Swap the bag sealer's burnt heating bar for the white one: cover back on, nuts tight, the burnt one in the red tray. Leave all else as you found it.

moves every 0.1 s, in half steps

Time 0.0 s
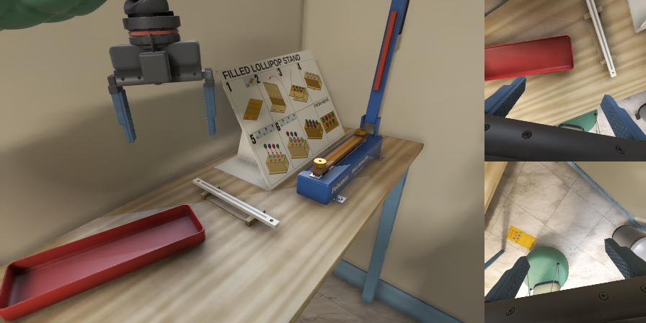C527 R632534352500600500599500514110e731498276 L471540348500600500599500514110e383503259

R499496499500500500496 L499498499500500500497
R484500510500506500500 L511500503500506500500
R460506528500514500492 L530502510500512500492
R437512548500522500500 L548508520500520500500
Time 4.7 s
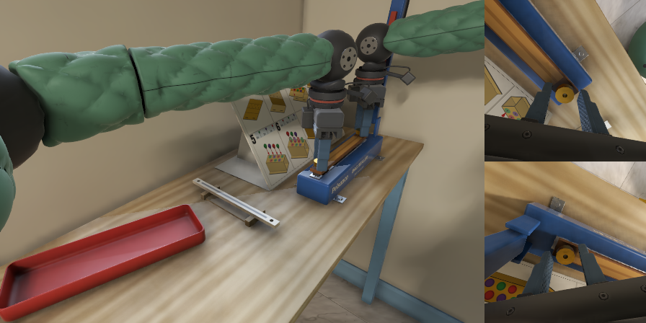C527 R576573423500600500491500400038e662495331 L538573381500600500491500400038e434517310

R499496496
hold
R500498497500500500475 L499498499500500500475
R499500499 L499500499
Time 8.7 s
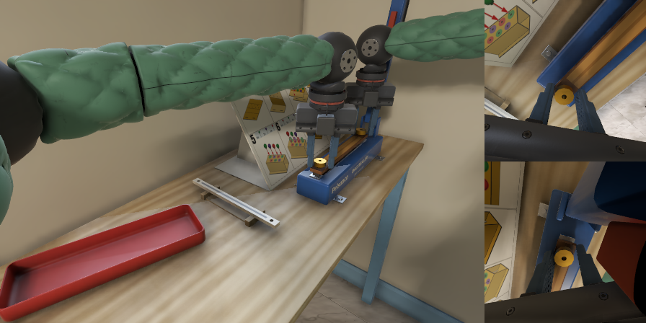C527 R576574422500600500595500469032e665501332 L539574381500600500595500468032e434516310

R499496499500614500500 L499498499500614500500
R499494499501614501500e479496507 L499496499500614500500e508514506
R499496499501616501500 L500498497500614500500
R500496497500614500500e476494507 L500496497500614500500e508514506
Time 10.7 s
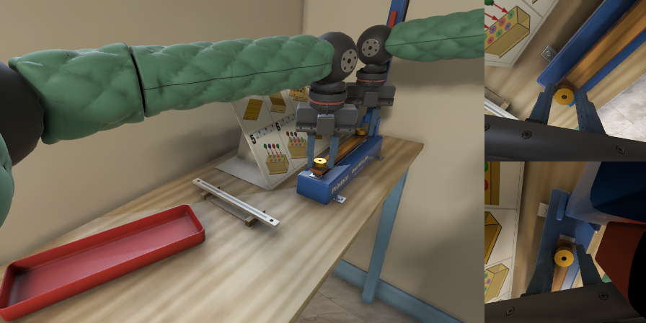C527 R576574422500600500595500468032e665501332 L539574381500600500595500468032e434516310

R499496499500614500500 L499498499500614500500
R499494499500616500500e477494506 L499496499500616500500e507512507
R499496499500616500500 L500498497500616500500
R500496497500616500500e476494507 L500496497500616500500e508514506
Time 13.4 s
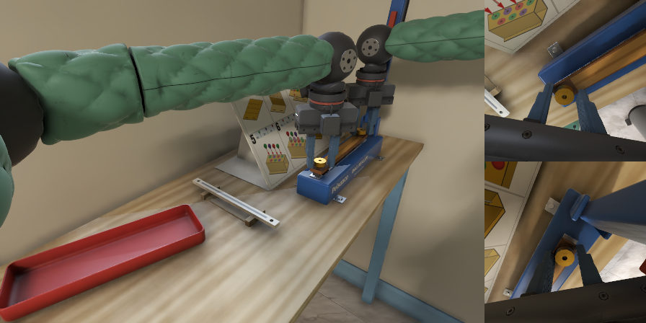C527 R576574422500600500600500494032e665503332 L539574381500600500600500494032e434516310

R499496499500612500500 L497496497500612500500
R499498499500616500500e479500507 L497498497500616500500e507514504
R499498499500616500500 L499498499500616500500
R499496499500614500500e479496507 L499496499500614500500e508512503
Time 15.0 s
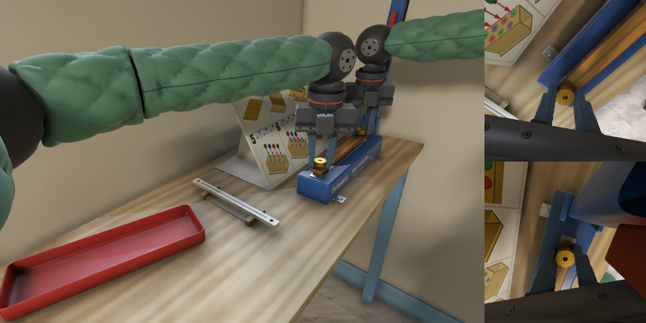C527 R576574423500600501600500491025e665502332 L538574381500600500600500490024e434516310

R499496496500458500507 L500496497500456500507
R499496496499522501500 L500496497500520500500
R499496496499572501500e477502508 L499496496500572500500e508510509
R499496499500600500500 L497498497500602500500
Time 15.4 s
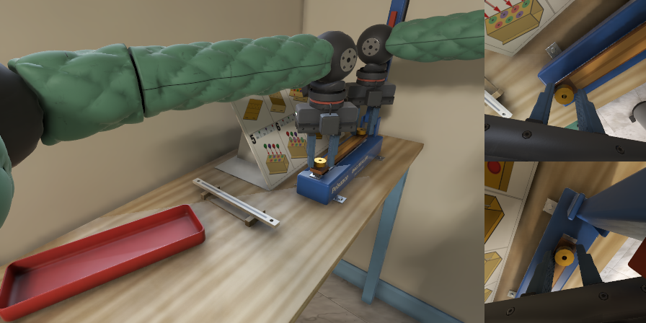C527 R576574422499600500599501489032e665503332 L539573381500600500599500489031e434516310

R497496497499614499500e476496507 L499498499500614500500
R500498497500616500500 L499498499500616500500e508516506
R499496499500614500500 L499496499500614500500
R500494497500614500500e479498507 L500496497500614500500e507512504
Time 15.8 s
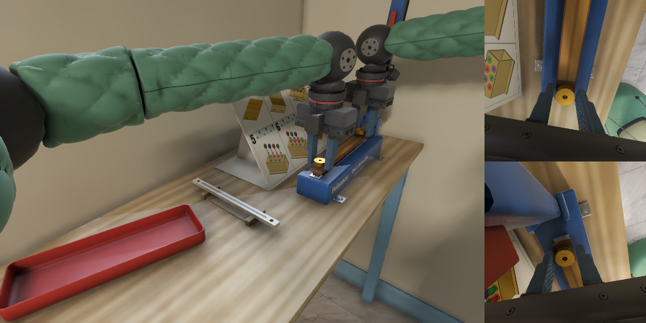C527 R576573422500600500560500420032e664499332 L539573381500600500559500420031e434517310

R500498497500616500500 L500498497500616500500
R499496499500604500488e479500507 L499496499501604499488
R499496499500548500500 L499496499501548499500
R499494499501480499500 L497498497500480500500
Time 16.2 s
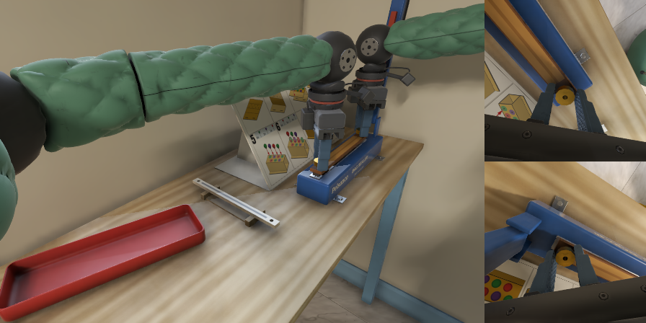C527 R576574423500600500499500400025e663497332 L539573381500600500499500400025e434519310

R500496497501428499500e487522510 L499498499500428500500e510502504
R500496497500400500500 L499498499500400500500
R500496497500388500495e487526510 L499498499500388500500
R499496496500386500500 L499498496500386500500e507502504
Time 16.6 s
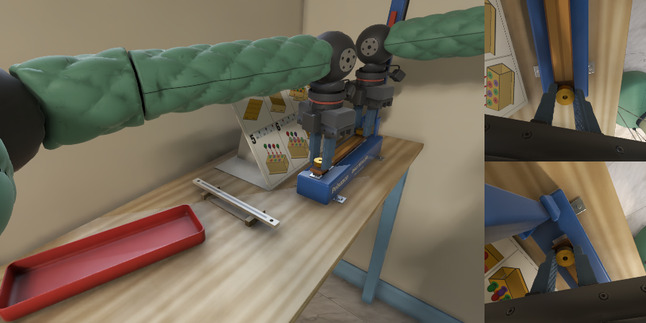C527 R576574423500600500560500420025e664500332 L539573381500600500559500419025e434518310

R499496496500386500500 L499498496500386500500
R499496496500386500500 L499498496500386500500
R499496496500386500500e486532508 L500498497500384500500e511504509
R499496496500396500510 L500498497500394500510
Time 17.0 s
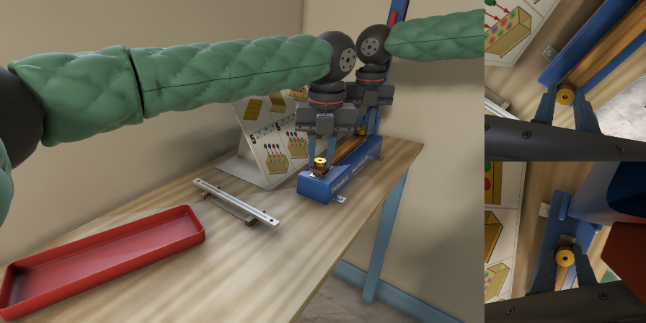C527 R576574423500600500599500489025e665503332 L538573381500600500599500489025e434516310

R499496496500452500507 L500498497500454500507
R499496496500520500500e479506510 L500498497500520500500
R500496497500572500500 L500496497500572500500e507508504
R499496499500600500500 L497496497500602500500
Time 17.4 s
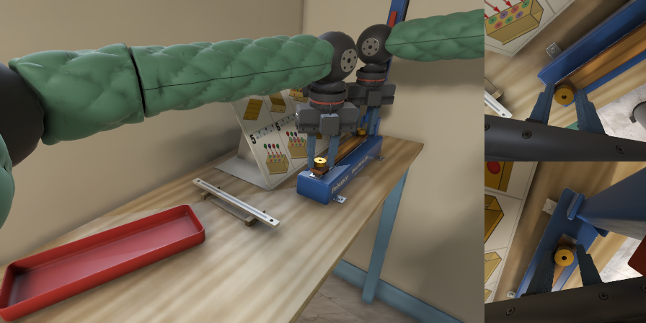C527 R576573422500600500599500489032e665502332 L539573381500600500599500488032e434516310

R497498497500614500500e477500508 L497496497500614500500
R497498497500616500500 L499498499500614500500
R499494499500614500500e479496507 L499496499500614500500e510514504
R501496499500612500500 L500498497500614500500
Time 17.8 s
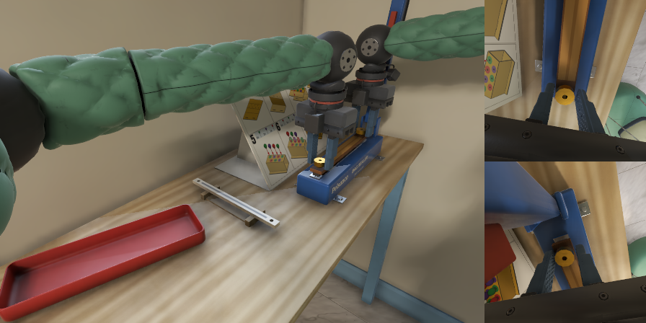C527 R576574422500600500559500419032e664500332 L539573381500600500558500419032e434518310

R499494499500614500500e479498507 L500496497500614500500e508512503
R499498496500604500488 L500498497500604500488
R497496497500546500500 L499496499500546500500
R499496499500482500500e483514508 L499498499500480500500
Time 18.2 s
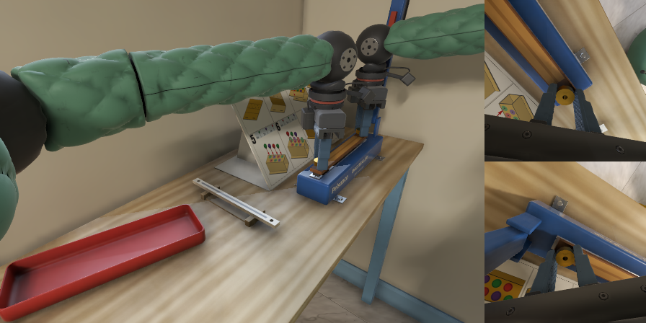C527 R576574422500600500499500400025e664498332 L539573381500600500499500400025e434519310

R500496497500428500500 L499498499500426500500e506502503
R499496496500398500500 L499498499500398500500
R499496496500386500500e491532508 L497498497500388500500
R499496496500382500500e487526510 L499498496500384500500e510504504
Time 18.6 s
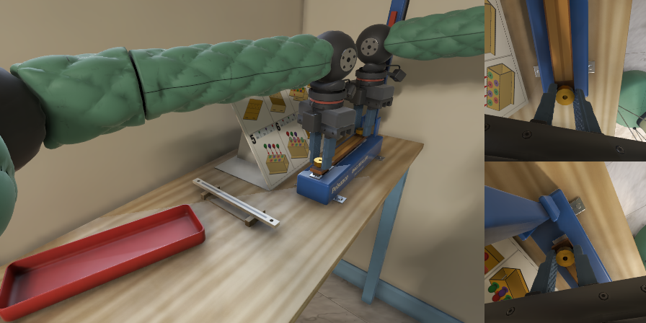C527 R576573423500600500559500419025e664500332 L539573381500600500559500419025e434518310

R499496496500384500500 L499498496500384500500
R499496496500384500500e487528510 L499498496500386500500e508502506
R499496496500386500500 L499498496500386500500
R499496496500392500500e484524510 L499498496500392500500
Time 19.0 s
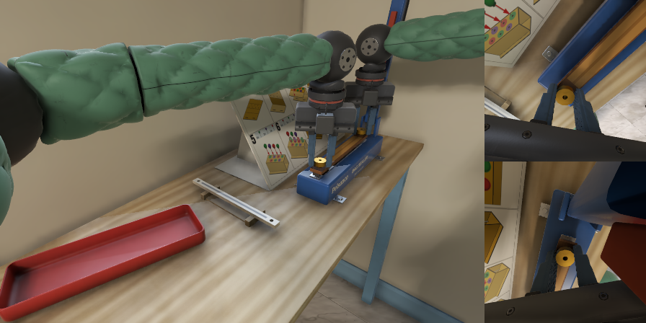C527 R576573423500600500599500489025e665503332 L538573381500600500599500489025e434516310

R499496496500430500500 L500498494500430500500
R499496496500472500500
R499496496500494500500
L501498496500500500500
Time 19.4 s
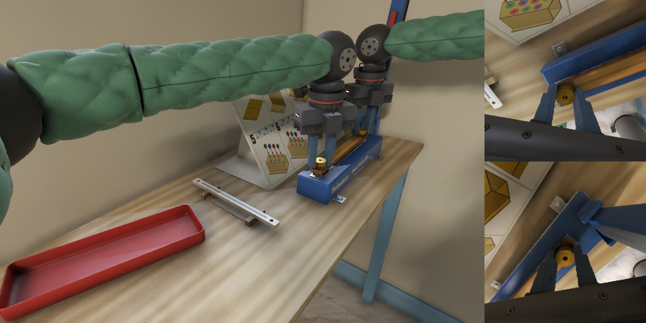C527 R576573423500600500598500520025e665504332 L538573381500600500598500520025e434516309

hold
hold
R500496497 L499496499500500500500
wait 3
R499496496500516500510 L500498497500516500510
R499496496500536500507 L501498496500538500507
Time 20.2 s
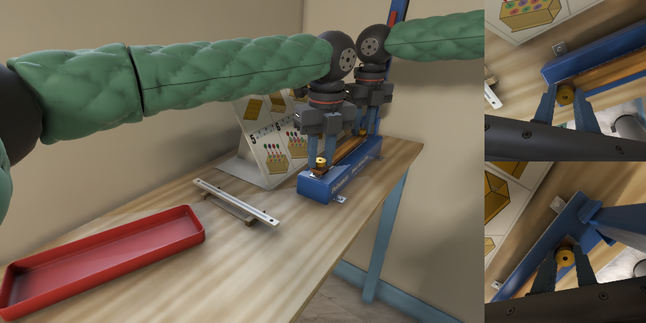C527 R576573423500600500599500516025e665504332 L538573381500600500599500516025e434516310

R499496496500570500500e482504507 L501498496500570500500
R500496497500598500500 L500498497500598500500
R499496499500612500500e479498507 L497496497500612500500e508512506
R499498499500612500500 L497498497500614500500
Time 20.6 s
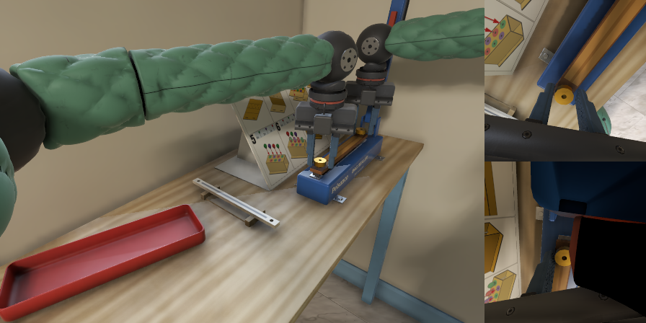C527 R576574422500600500590500456032e665502332 L539573381500600500589500455032e434518310

R497496497500616500500e480498506 L499496499500616500500
R500496497500614500500e479496507 L500498497500612500500e510514504
R500496497500614500500 L499496499500614500500
R500496497500602500488e479498507 L499496499500602500488
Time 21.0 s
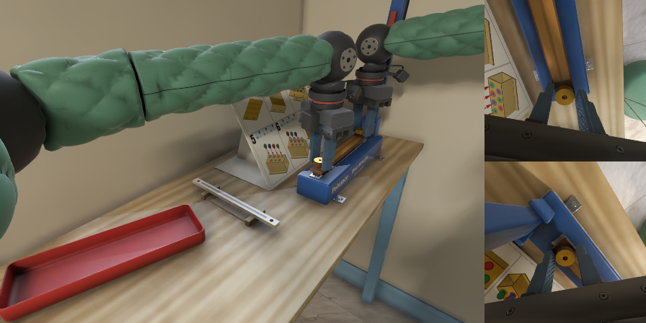C527 R576573422500600500528500404032e664499332 L539573381500600500527500404032e434519310

R500498497500548500500 L499498499500548500500
R499494499501482499500 L500498497500482500500
R497494497501430499500e489524508 L499496499501428501500e507500501
R497494497500400500500e487526510 L497496497501400501500
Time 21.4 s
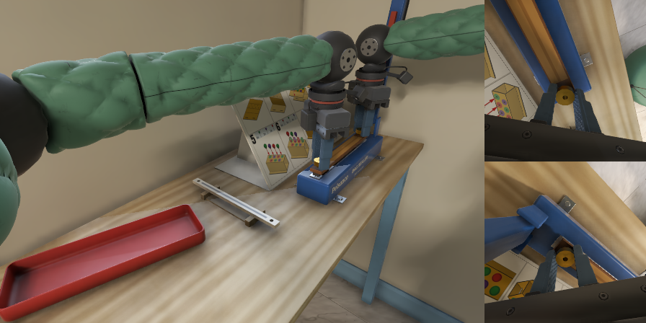C527 R576574423501600500528500404025e664498332 L539573381500600500528500404025e434519310

R497494497500390500500 L497496497500392500494
R499494496500386500500e487528510 L499496496500388500500e506506506
R499496496500388500500 L499496496500388500500
R499494496500390500500e487526510 L499496496500390500500e508504503
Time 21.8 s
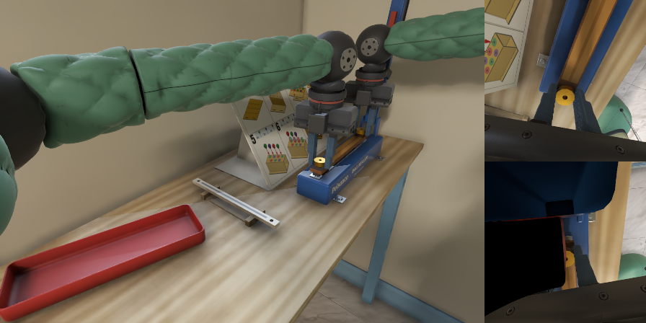C527 R576574423500600501588500452025e665502332 L539573381500600500588500452025e434517310

R499494496500388500500 L499496496500388500500
R499494496500400500510e484522510 L499496496500402500510e508504506
R499496496500456500507 L499496496500458500507
R499496496500520500500 L501496496500520500500
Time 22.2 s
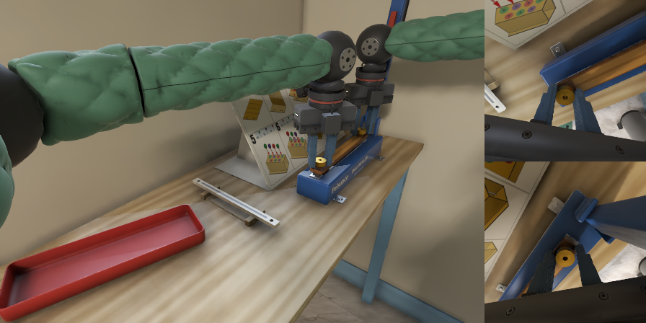C527 R576573422499600501599500512035e666503332 L538573381500600500599500511025e434516310

R500496497499574499500e477506508 L501496496500572500500
R499496499500602500500 L501496496500602500500e507512504
R499496499500614500500 L497498497500616500500
R499498499500614500500e477498508 L499498499500616500500e508514503
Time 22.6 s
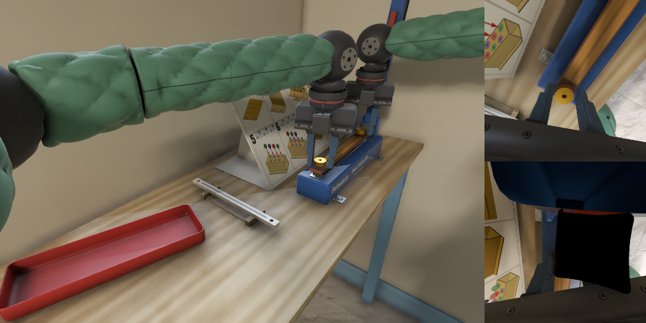C527 R576573422500600501587500450032e665502332 L539573381500600500587500450032e434517310

R499498499500616500500 L499500499500616500500
R499496499500614500500e477494506 L499496499500614500500e508512506
R500496497500614500500 L499496499500614500500
R499494496500604500488e479498507 L499496499500602500488
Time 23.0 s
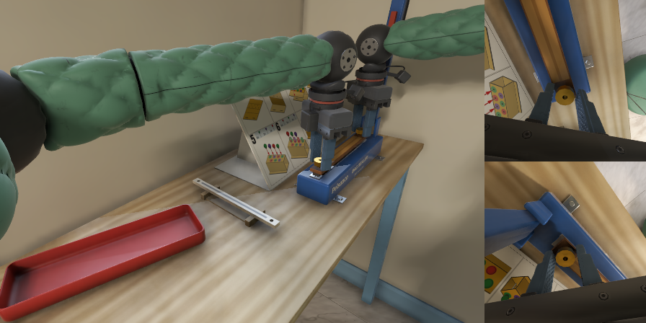C527 R576573423500600500521500402032e664498332 L539573381500600500520500402032e434519310

R499496496500546500500 L499498496500544500500
R499496499500480500500 L500496497500480500500
R499496499500428500500e489524508 L499496499500428500500e507502501
R500496497500398500500 L499496499500398500500
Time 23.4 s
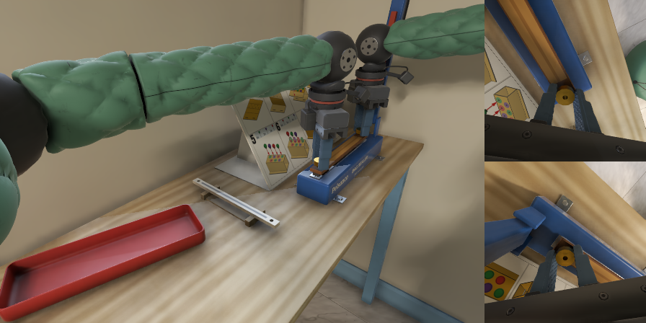C527 R576573423500600500522500402025e664498332 L539573381500600500522500402025e434519310

R500496497500386500500e487526510 L500496497500386500494
R500496497500386500494 L500496497500386500500
R499496496500384500500e487526510 L499496496500384500500e508500503
R499496496500384500500 L499496496501384501500
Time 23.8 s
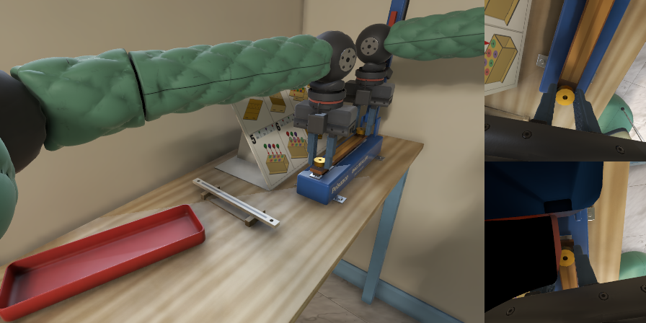C527 R576573423500600500587500450025e665501332 L539573381500600500587500451025e434518310

R499496496500386500500e484524510 L499496496501388501500
R499496496500394500510 L500496497500396500510
R499496496500450500507 L500496497500452500507
R500498497500518500500 L500496497500518500500e507508504
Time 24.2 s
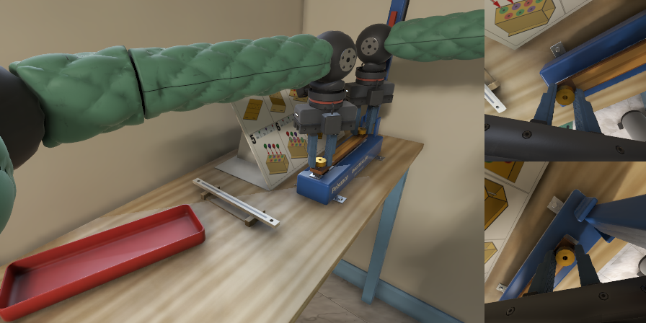C527 R576573422500600500599500512035e665504332 L538573381500600500599500511031e434517310

R499496499500572500500 L500496497500572500500
R497496500500602500500e477498508 L499498499500600500500e507512501
R496498499500614500500 L499500499500614500500
R497496497500612500500e479496507 L499496499500612500500e507514504
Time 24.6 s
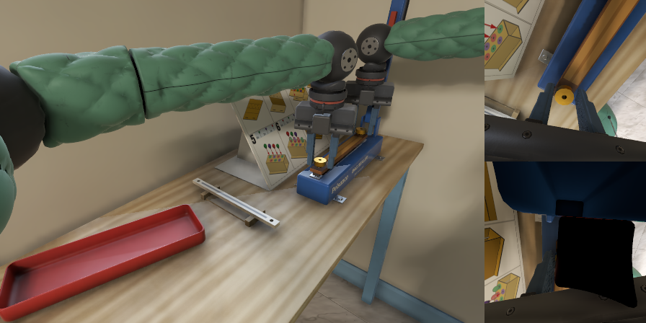C527 R576573423500600500586500450032e665502332 L539573381500600500586500449032e434518310

R500496497500614500500 L500496497500614500500
R500494497500614500500e480494506 L500496497500614500500e508512503
R500498497500614500500 L497498497500614500500
R499496499501604499488e476496507 L497496497500604500488
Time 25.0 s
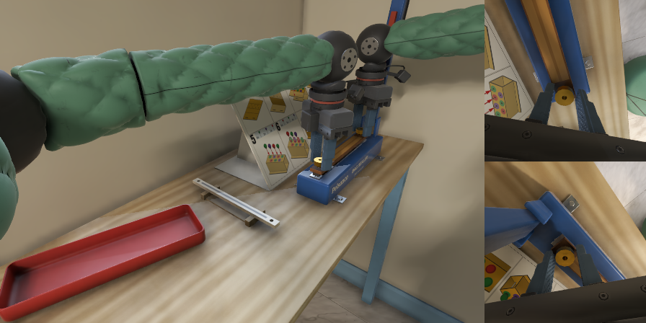C527 R576573422500600500522500403032e664498332 L539573381500600500522500402032e434519310

R500498497501548499500 L497498497500548500500
R497494497500482500500 L499498499500480500500e507506504
R499494496500428500500 L500496497500426500500
R499494496500398500494e489528508 L500496497500400500500e510502507
